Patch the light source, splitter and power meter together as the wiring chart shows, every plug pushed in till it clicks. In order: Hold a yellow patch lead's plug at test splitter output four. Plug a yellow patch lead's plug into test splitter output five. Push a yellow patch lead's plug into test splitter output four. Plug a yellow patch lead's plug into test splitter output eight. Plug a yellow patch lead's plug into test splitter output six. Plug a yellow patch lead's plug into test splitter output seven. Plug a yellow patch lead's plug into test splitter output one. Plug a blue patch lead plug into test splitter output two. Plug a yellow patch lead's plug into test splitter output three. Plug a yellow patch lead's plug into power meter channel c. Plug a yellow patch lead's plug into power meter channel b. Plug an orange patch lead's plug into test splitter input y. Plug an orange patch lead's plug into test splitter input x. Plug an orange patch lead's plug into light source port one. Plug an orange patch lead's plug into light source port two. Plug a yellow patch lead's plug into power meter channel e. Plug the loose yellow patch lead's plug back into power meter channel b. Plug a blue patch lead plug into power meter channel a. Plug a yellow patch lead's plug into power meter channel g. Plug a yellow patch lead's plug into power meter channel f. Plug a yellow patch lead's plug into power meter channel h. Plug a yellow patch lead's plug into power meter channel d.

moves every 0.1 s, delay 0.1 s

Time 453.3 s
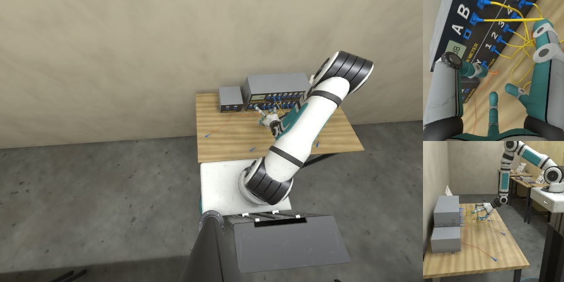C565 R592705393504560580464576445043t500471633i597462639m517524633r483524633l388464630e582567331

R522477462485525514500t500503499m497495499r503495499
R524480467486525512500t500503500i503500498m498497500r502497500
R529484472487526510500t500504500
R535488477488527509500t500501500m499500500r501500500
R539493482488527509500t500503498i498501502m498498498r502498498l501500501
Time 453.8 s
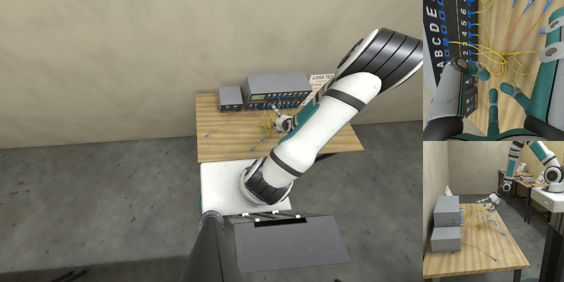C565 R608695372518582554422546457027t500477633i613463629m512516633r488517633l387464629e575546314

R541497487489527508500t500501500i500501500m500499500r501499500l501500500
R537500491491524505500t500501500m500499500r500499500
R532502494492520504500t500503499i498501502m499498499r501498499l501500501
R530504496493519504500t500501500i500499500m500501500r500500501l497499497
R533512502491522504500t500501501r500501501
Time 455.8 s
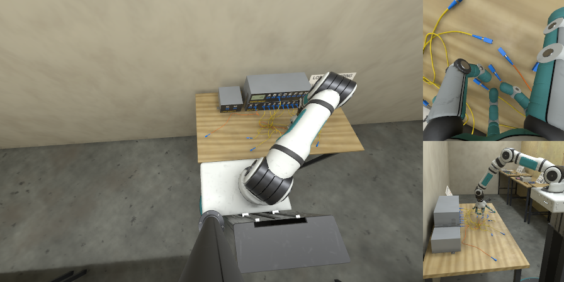C565 R650725379527595485417531546024t500480633i612463629m512516633r489516633l389464631e591588336

R500521499500498500500
R501519499
R500515499
R499509499
R499503499
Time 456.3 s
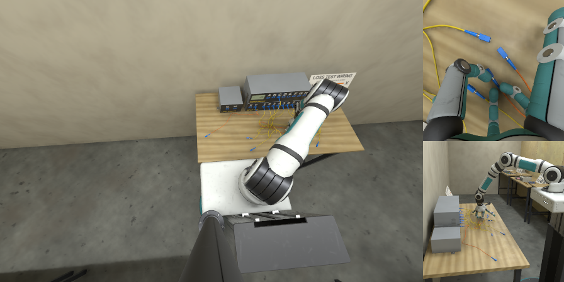C565 R650735379527595485416531544024t500480633i612463629m512516633r489516633l389464631e592597338

hold
Rr499500500
R499500499500499500500
hold
hold
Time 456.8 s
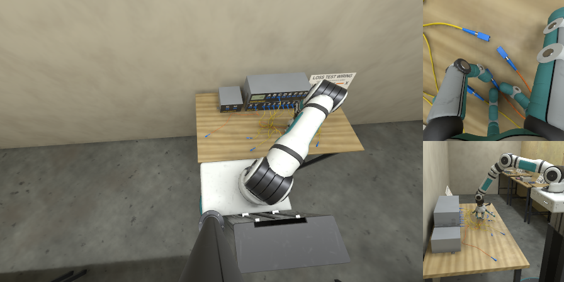C565 R650736379527595486415530543023t500480633i612463629m512516632r488515632l389464631e593597338

R500500499t500502500m499499501r501500501
Rt500505500m497496500r503497500
Rt500505500
Rt500504500m497497500r503496500
Rt500502499i499501501m499499499r501499499l499500499
Rt500504497i496502504m497497498r502497498l502501502
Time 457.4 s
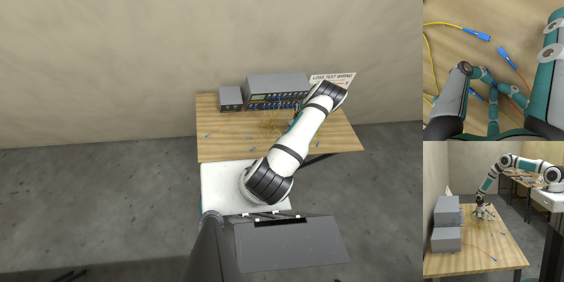C565 R651736379527595486415530543014t500486633i612463629m509512633r491512632l389464631e593598338

Rt500501500i501500499m499499500r501499500l497499497
Rr500501500l497499497
Rt500501500i500500499m499499499r501500499l498499498
Rt500502498i494502505r502499498l503501502
Rr502499499l505501504
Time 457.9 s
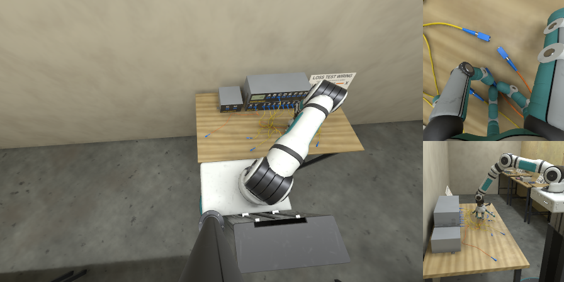C565 R651736379527595486415530543011t500488632i612464630m508511632r491511632l389464631e593598338

R499498499t500501500i495502504l504501503
R499495499i494502504
R499489499i495502504m498499499
R499473499
R499461499m499500500r501499500
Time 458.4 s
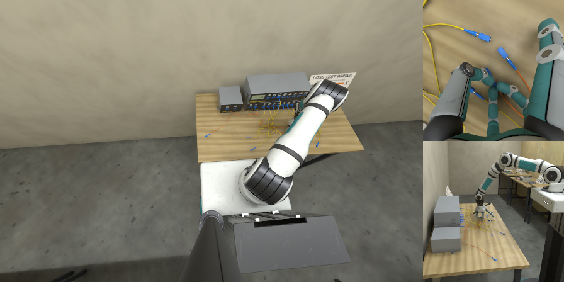C565 R650735379527595486415531543010t500489632i603467637m509510632r491511632l398467638e592596338

R499471499t500499500i501499499r501500500l494498496
R499489499i503499498l494498495
Ri504498497l494498495
Ri504499497l497499497
Ri503499497l499500499
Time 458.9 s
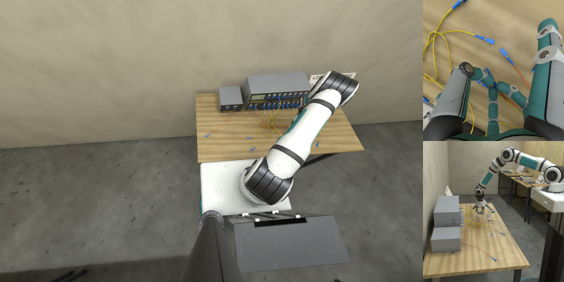C565 R650724379527595486415531543011t500488632i604466636m509511632r491511632l393465634e591587336

Ri494502504l503501502
Ri487504509l513504509
Ri487504508l513504509
Ri486504508l513504508
Ri486505507l514505507
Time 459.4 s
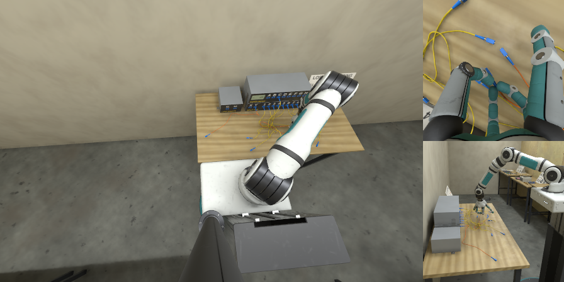C565 R650724379527595486415531543011t500488632i592470644m509511632r491511632l405469642e591587336

Ri486505506l514505507
Ri485505505l514505506
Ri485505504l515505505
Ri485505504l515505504
Ri485505503l515505503
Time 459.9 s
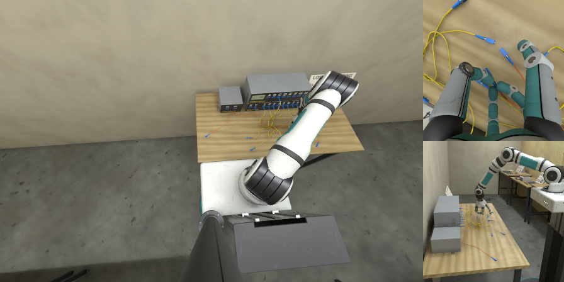C565 R650724379527595486415531543011t500488632i572477651m509511632r491511632l425476651e591587336

Ri485505502l515505502
hold
hold
Ri505498498l496499498
Ri485505499l515505500
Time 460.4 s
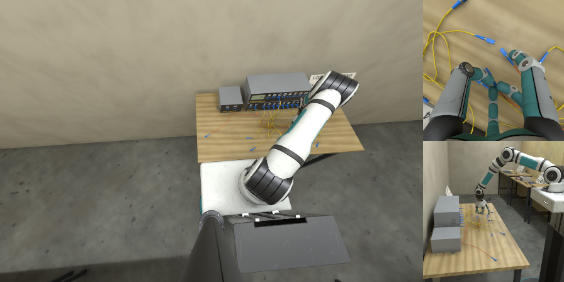C565 R650724379527595486415531543011t500488632i556482654m509511632r491511632l441481653e591587336

Ri485505499l515505500
Ri485505499l515505500
Ri485505498l515505498
Ri487504498l515505498
Ri488504498l513504498
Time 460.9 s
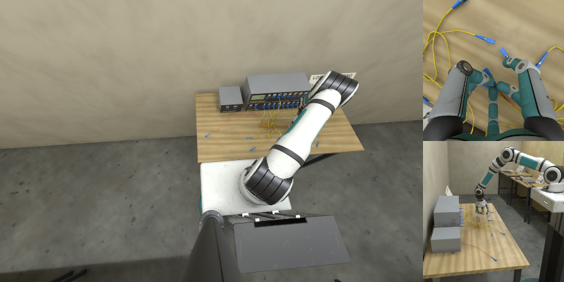C565 R650724379527595486415531543011t500488632i537488652m509511632r491511632l461487652e591587336

Ri489504498l512504498
hold
hold
Rt500496508i494502500l506502500
Ri494502500l506502500
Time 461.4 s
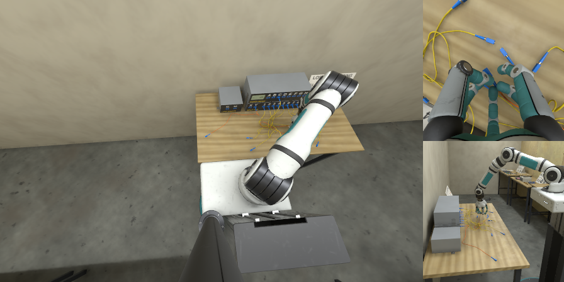C565 R650724379527595486415531543011t500488632i524493649m509511632r491511632l475492650e591587336

Rt500496507i494502500l506502500
Rt500495507i494502500l507502499
Rt500493507i493502499l508502499
Rt500492507i491502498l508503498
Rt500489506i491502497l509503497
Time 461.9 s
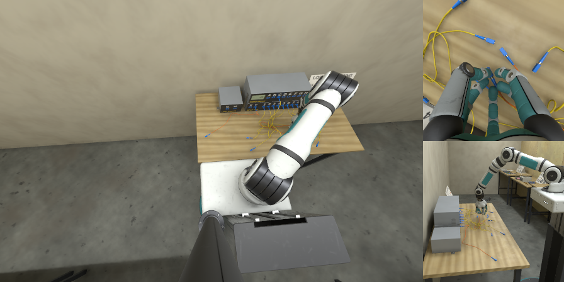C565 R650724379527595486415531543018t500477647i513496649m509511633r491511632l486495649e591587336

hold
hold
Rt500505497i490503494m504505499r496505499l511503493
Ri490504494m506510506r493510506l512504493
Ri490503494m506510506r494510506l511503493
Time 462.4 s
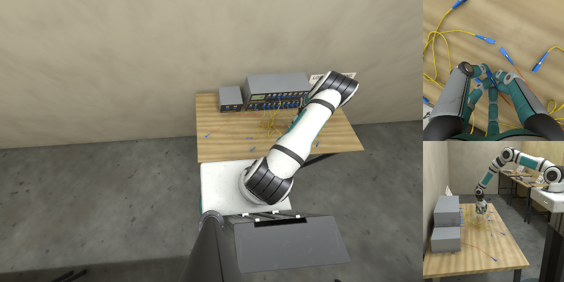C565 R650724379527595486415531543025t500472649i509498647m510513632r489513632l491498647e591587336

Ri491501495m504506505r497505505l510500495
Ri491500495m502503504r498502504
Rr499501503
hold
hold
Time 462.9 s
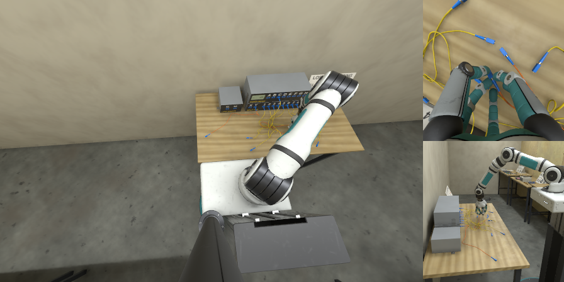C565 R650724379527595486415531543037t500475647i509499647m516522641r484522640l491498647e591587336

hold
Rt500509500r500500501
hold
Rt500509499
Rt500511497
Rt500512496
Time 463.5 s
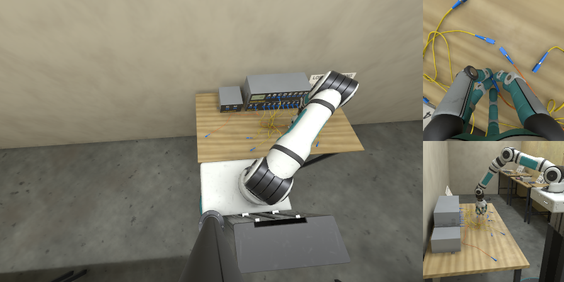C565 R650724379527595486415531543032t500482648i510499647m516522641r484522641l491499647e591587336

Rt500511495
hold
hold
hold
R488496495500497501500
R476493491499492503500
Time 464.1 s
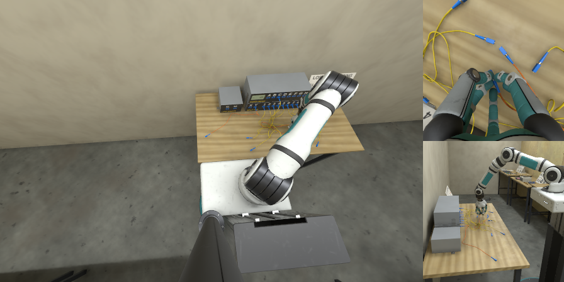C565 R650724379527595486415531543028t500488646i510501647m516522641r484522641l491501646e591587336

R465490487501484504500
R459489485503477506500
R456489484504473506500
R456491487505472505500
R455494491506472504500
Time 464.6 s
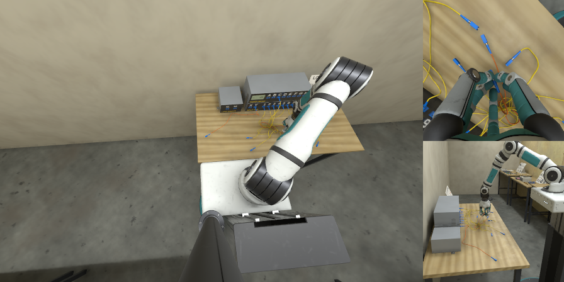C565 R632720373522597497404523514028t500488646i510501647m516522641r484522641l491501646e585572332

R456497495506473503500
R463499498505478501500
R471500500505482501500
R473502500505484501500
R476502500504485500500
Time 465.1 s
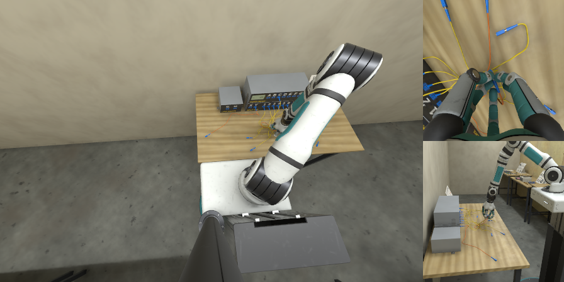C565 R611718372516598515406520471028t500488646i510501647m516522641r484522641l491501646e579563330

R478501500504487500500
R480501500504489500500
R481501500503489500500
R481501500503489500500
R476502502505485499500
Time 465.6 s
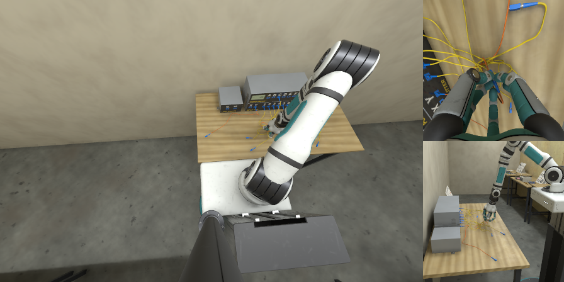C565 R600719374511596525416523451028t500488646i510501647m516522641r484522641l491501646e576562331

R466503505508479498500
R464503513510476496500
R468503522512475494500
R475504530514476492500
R483504535516477491500
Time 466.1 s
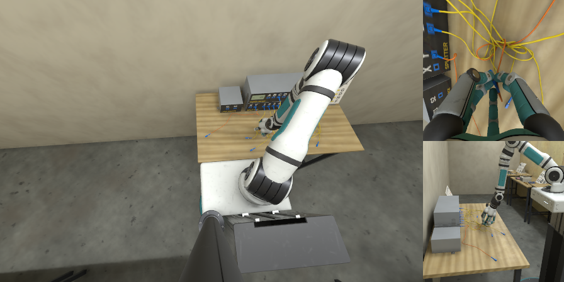C565 R584720381505590542442537428028t500488646i510501647m516522641r484521641l491501646e572564336

R487504538517479490500
R488504539517480489500
R488504539517481488500
R488504539518482487500
R489504536515486490500
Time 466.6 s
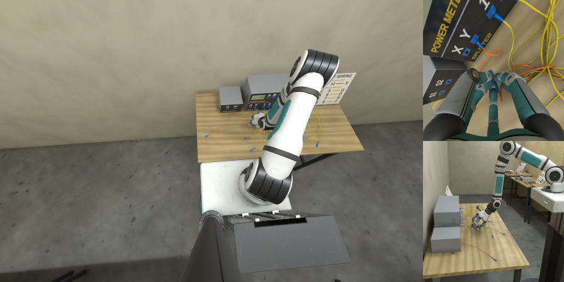C565 R576723402499574568482567427028t500488646i510501647m516522641r484521641l491501646e570576344

R491503531510492494500
R494501520505496498500
R497500508
R500499501501500500500
hold
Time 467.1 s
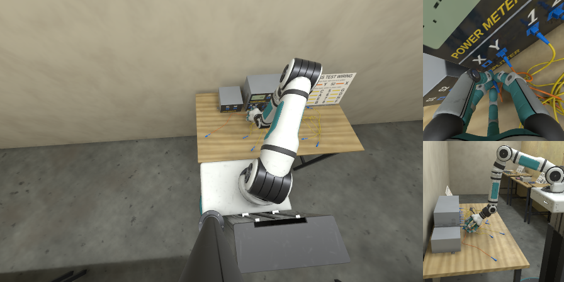C565 R571724416496563578500578437028t500488646i510501647m516522641r484521641l491501646e567585349

hold
hold
R501500504503500497500
R501500509505499494500
R499500509503499495500
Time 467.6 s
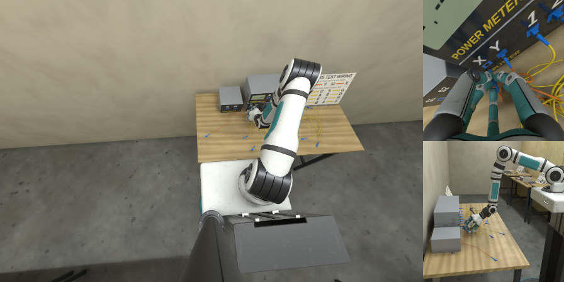C565 R572724417497561579502579439028t500488646i510501647m516522641r484521641l491501646e567586349

R499499506501500498500
R499499504
R500499503501500500500
R500499502506500500500
R500500502511500500500
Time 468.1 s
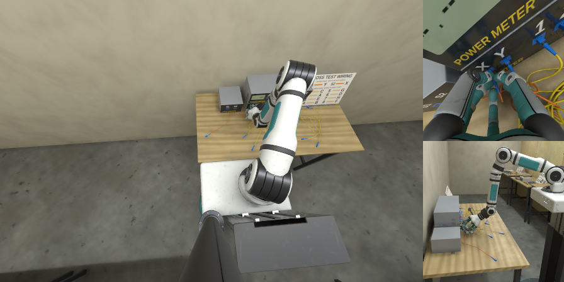C565 R571724421499559581506581442027t500489646i510501647m516522641r484521641l491501646e566588351

R500500502513500501500
R500500502514499501500
R500500503514499501500
R501500503513500500500
R501498503509500500500
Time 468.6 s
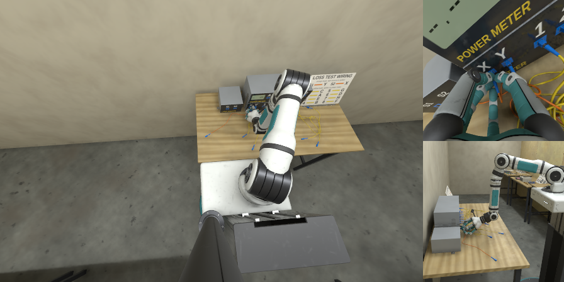C565 R571724421498540592505592460026t500491645i510502646m516522641r484521641l492503646e568598353

R500498502t500492503
Rt500485504m501500501
Rt500486503
Rt500502501m496495501r504495501
Rt500509500m496495501
